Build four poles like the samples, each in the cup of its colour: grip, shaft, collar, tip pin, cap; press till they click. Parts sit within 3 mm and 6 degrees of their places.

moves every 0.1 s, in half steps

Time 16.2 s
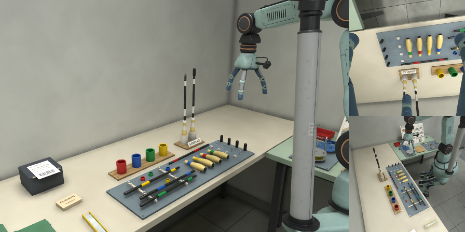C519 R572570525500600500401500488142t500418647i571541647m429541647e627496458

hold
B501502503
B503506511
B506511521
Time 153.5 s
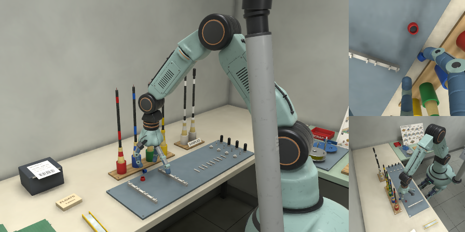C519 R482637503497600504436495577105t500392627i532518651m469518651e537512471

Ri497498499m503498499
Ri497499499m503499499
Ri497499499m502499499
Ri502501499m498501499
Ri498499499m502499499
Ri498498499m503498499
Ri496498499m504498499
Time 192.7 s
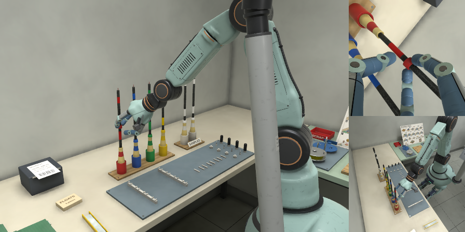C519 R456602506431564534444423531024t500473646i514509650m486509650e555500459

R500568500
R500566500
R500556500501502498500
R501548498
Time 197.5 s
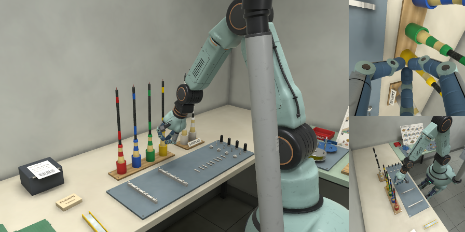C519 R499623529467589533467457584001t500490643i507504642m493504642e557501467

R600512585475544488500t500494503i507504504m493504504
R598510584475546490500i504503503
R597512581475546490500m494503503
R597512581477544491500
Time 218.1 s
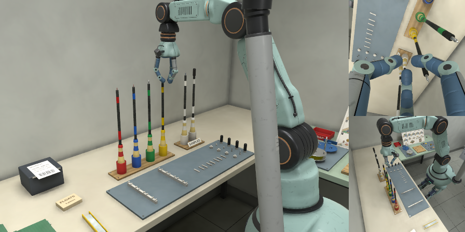C519 R500564538499600500443499582016t500484646i514508646m486508647e556503471

R598580526498534499500
R593582527498536499500
R593584527499536497500
R591584526499538497500
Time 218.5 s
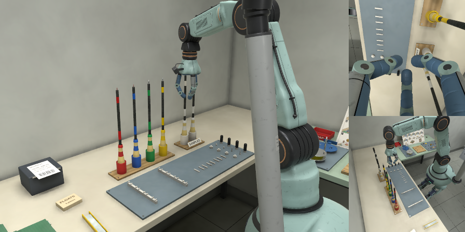C519 R521582544499600499467501594016t500484646i514508646m486508647e562501470

R591586526499538497500
R591586526499538497500
R593586527501540498500
R588584526501538498500
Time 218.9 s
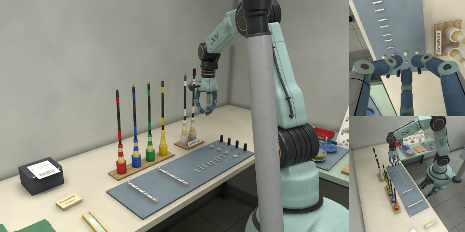C519 R542601549500600498496502600016t500484646i514508646m486508647e565502474

R588588526501538498500
R588588526501538498500
R588590526501538498500
R579584522503534499500
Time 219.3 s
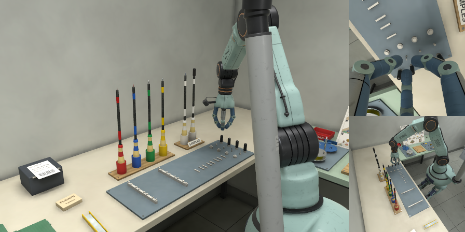C519 R561620555500600498524502597016t500484646i514508646m486508647e568507485

R567578519504530498500
R543566512504520498500
R522550507501510498500
R508528503
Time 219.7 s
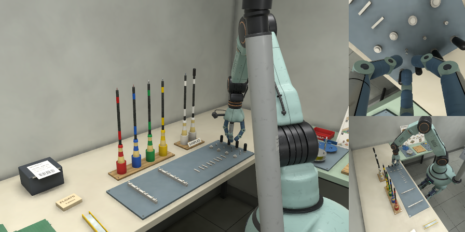C519 R572635557500600499540500592016t500484646i514508646m486508647e570513494

hold
hold
R500500500
R500502500
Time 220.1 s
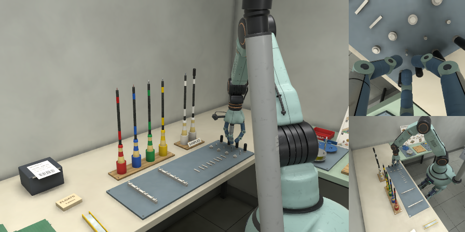C519 R572636557501600500540500592016t500484646i514508646m486508647e570513495

R500512500502502501500
R498524499
R499530497
R500532500
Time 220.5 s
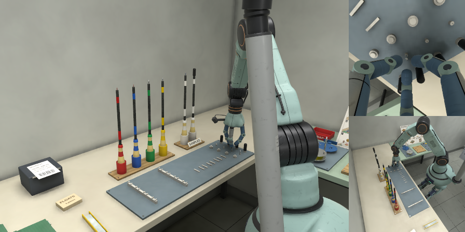C519 R572640557500600500541500591016t500484646i514508646m486508647e570515497

R500526500
R500520500
hold
hold
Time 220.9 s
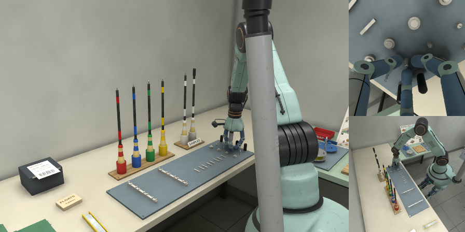C519 R572645557500600500541500591016t500484646i514508646m486508647e570517499

R500500500
hold
Rt500505500i497498500m504498500
hold
Ri497498500m504498500
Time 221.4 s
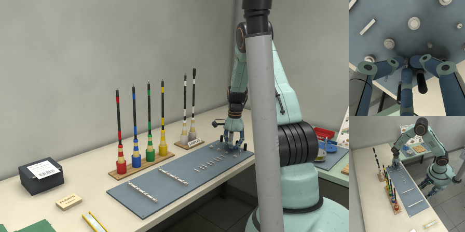C519 R572645557500600500541500591010t500488646i512507646m489507647e570517499

Rt500505500i496498500m505497500
Rt500505500i496498500m505497500
Ri496498500m505497500
Rt500505500i496497500m505497500
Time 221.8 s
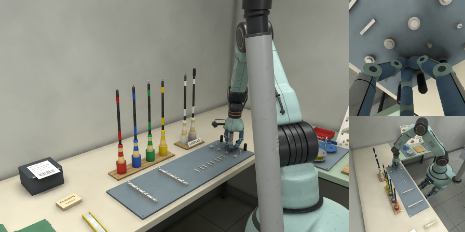C519 R572645557500600500541500591002t500492647i509505647m492504648e570517499

Rt500502499i497498499m504498498
Rt500505497i494496496m507496495
hold
hold
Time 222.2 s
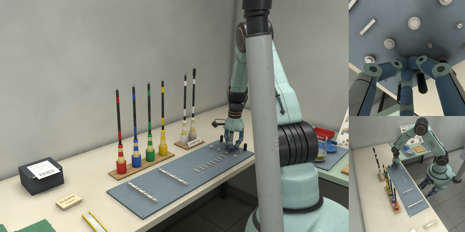C519 R572645557500600500541500591000t500492647i508504646m493504647e570517499

hold
R500480500
R499460497
R486450493498494499500
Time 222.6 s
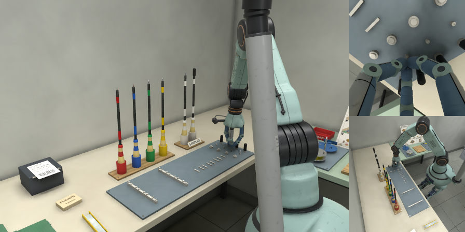C519 R571639557500600500540500592000t500493646i508504646m493504646e570515497

R469446486497486501500
R446436480497478501500
R430428472497472501500
R420424468497468501500
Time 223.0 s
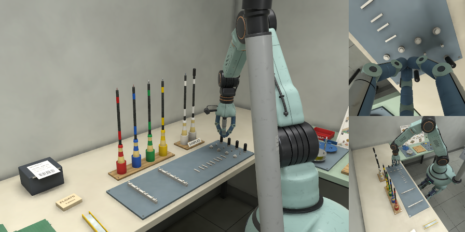C519 R559625552500600499523501597000t500493646i508504646m493504646e567508487

R416422467497466501500
R412422466497466501500
R412424466497466501500
R412422466497466501500
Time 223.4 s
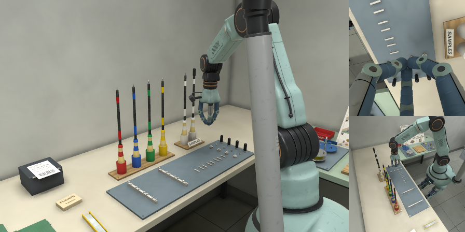C519 R542610546501600498500502600000t500493646i508504646m493504646e564503475

R413424465497468501500
R413424465497468501500i494498497m505497497
R410422465499468502500
R412424466499472502500
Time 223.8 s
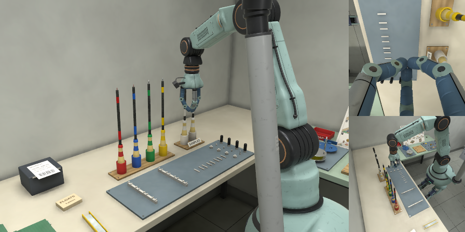C519 R520590537502600497473503596001t500493646i508505646m493504647e562501469

R412426466498472499500
R412426466498472499500
R410426465499472502500
R409428467499472502500
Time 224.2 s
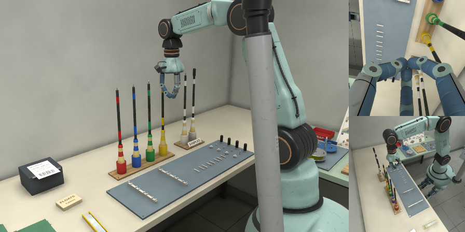C519 R503576531503600498456503590001t500493646i508505646m493504647e557501467

R408430469502470501500i495496497m506498497
R405432469502468501500
R404434471501466503500
R408446476502464504500
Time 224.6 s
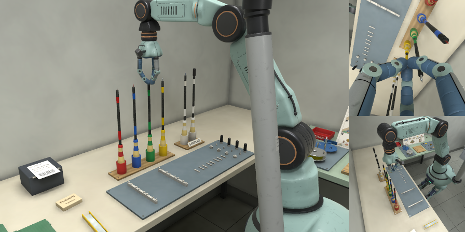C519 R480559524502600500433502574000t500493646i508505646m493504647e547506470

R418462482504464505500
R435480489502468504500
R451498493502476504500
R472514498501486503500
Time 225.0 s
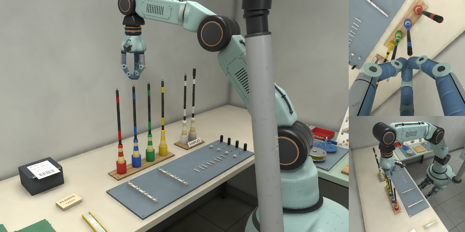C519 R466556521500600502419499559000t500493646i508505646m493504647e537514473

R490522500
R499518502
hold
hold
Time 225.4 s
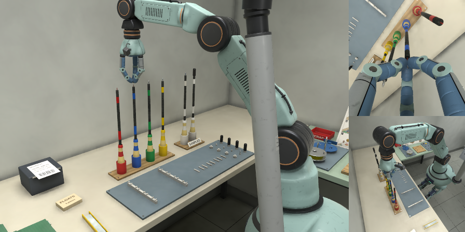C519 R466558521500600502418499558000t500493646i508505646m493504647e537514473

hold
hold
hold
hold
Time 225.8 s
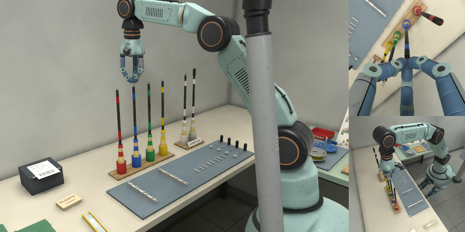C519 R466558522499600502418499558000t500493646i508505646m493504647e537514473

hold
hold
Ri494498496m505496497
R500502500
R500506500
